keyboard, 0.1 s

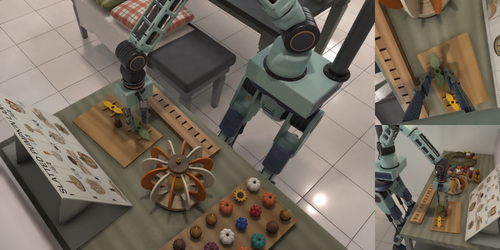R -116 879 691, 1 100 0, -78 0 -63, 39. Base. Camera 939, 4 79 61, 100 -6 0

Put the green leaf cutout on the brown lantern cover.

> f4
